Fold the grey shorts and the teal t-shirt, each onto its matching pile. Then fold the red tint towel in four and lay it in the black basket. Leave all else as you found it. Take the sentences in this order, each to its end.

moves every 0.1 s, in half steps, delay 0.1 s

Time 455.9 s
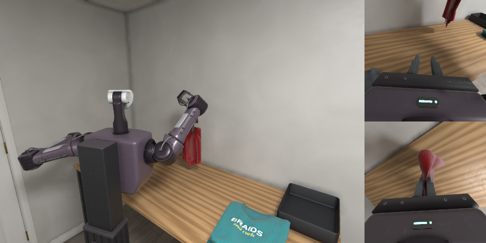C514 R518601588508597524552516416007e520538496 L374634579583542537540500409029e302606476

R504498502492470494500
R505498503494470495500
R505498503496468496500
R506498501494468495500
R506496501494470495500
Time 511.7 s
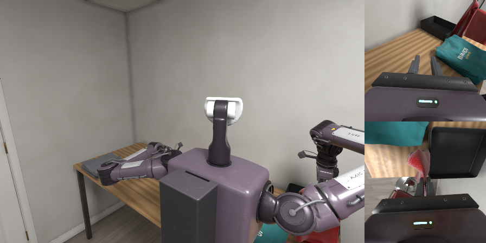C514 R650623432505600508554490584005e638547353 L523634509591542503503500400029e418606442

R520508523496504503500
R520506523497504501500
R520508523497504501500
R520508523496504503500
R520508523499504502500
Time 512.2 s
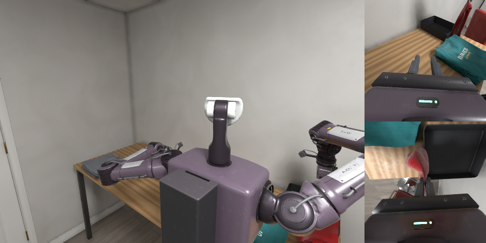C514 R655626439504600505557494582005e638547363 L523634509591542503503500400029e418606442

R521510526500504500500
R521510526
R520510523500502500500
R520510523500504500500
R519510525
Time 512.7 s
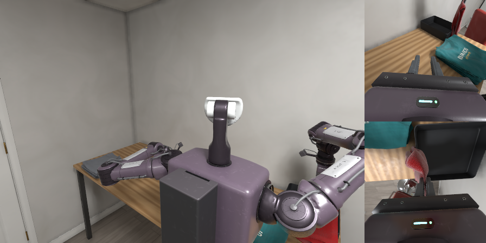C514 R661629448503600504560496580005e637548374 L523634509591542503503500400029e418606442

R518512522500502500500
R516514521
R515518519500502500500
R515522519
R515522519503502499500
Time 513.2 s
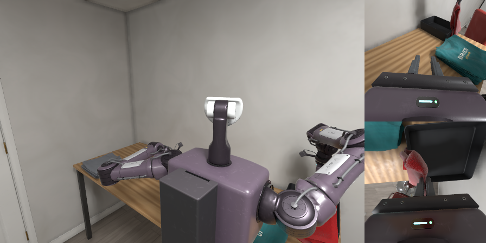C514 R666633455503600503561496579005e636552383 L523634510591542503503500400029e418606442

R515524519
R514526516500502500500
R514528516500502500500
R511528514
R510526512500502500500
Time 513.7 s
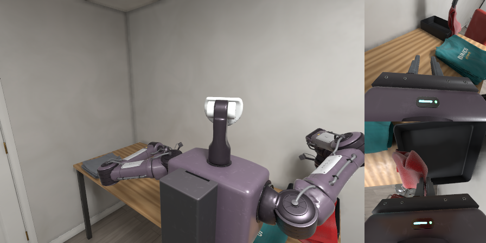C514 R670641461503600504562495578005e636557390 L523634509591542503503500400029e418606442

R508526511
R506528510
R507528508
R507526508e501530521
R505528507
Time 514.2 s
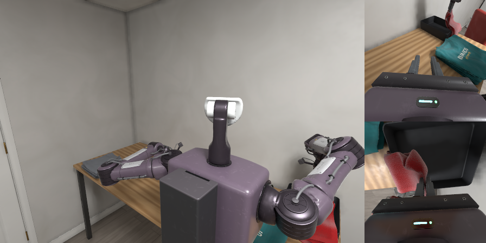C514 R672649465503600503562496578005e635563396 L523634509591542503503500400029e418606442

R504528504
R504528504
R504528504
R503528504
R502526501
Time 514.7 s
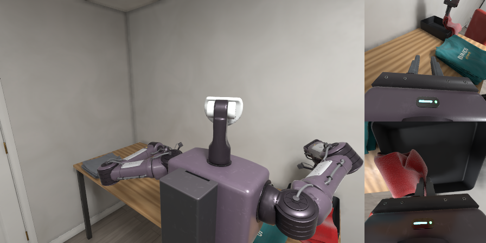C514 R674657467503600504562496578005e636569400 L523634509591542503503500400029e418606442

R499526502e501532512
R499526502
R500526500
R500526500
R498526499
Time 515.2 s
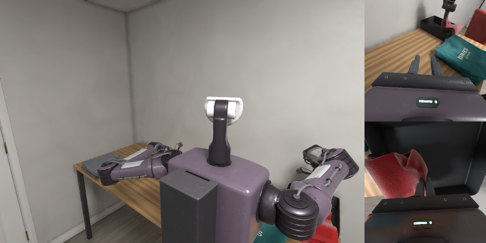C514 R674665469503600504563495578005e636575402 L523634509591542503503500400029e418606442

R498524499
R498524499
R500524500
R498522499
R496522498
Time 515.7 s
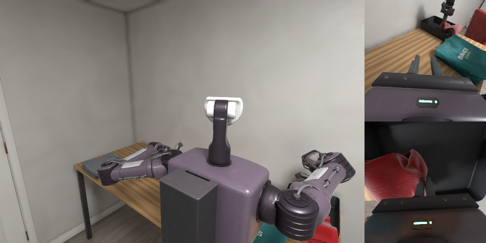C514 R674672470503600503563496578005e635580404 L523634509591542503503500400029e418606442

R497520496
R497522496
R498520499
R498518499
R497516496
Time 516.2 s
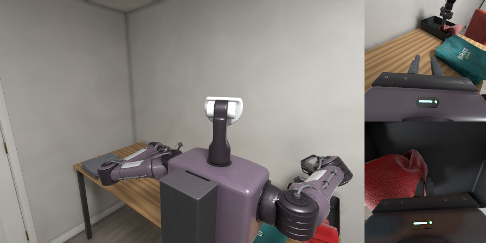C514 R674678470503600504563495578005e635584405 L523634509591542503503500400029e418606442

R499510497
R499504497
hold
hold
hold
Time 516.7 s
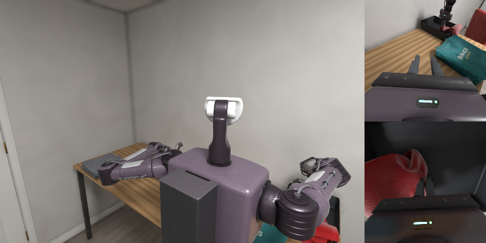C514 R673681470503600504562495578005e635585406 L523634509591542503503500400029e418606442

R500498496
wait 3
R501500498
R504502502504500497500
R504504506506502496500
R507504508506502496500
R507506508505500494500
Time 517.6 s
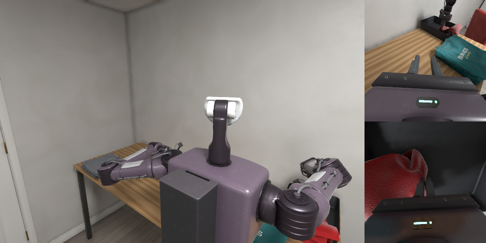C514 R674682471504600506563493578005e635586405 L523634510591542503503500400029e418606442

R506506510507500495500
R506504510507502495500
R509502509507502495500
R508502511507500495500
R508502511507500495500
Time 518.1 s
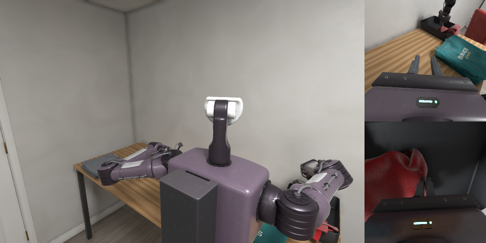C514 R676684475509599511563485577005e636587404 L523634509591542503503500400029e418606442

R508500511507500495500
R508500511507500495500
R506500510507500495500
R508500511507500495500
R508500511506500496500
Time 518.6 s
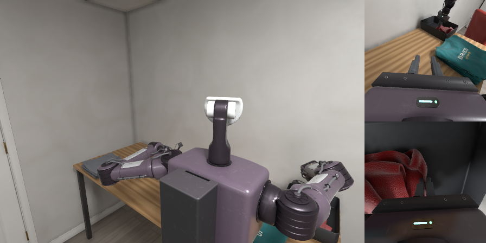C514 R678684479514598517561478576005e636588404 L523634509591542503503500400029e418606442

R508500511504500496500
R505500507504500496500
R504500504504500496500
hold
hold
